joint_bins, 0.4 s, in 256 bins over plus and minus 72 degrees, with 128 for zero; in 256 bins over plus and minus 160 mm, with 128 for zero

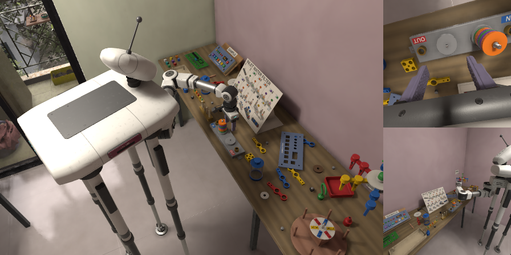R joints -49 93 84 127 85 93 120, 616 -92 172, 1 1 -100, 30 95 1, 64. Torso joints 673. Base. Camera -228 -920 1334, 41 58 -70, 76 -65 -10

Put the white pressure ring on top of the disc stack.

159 131 130 125 127 125 100 142 128 128 128 128
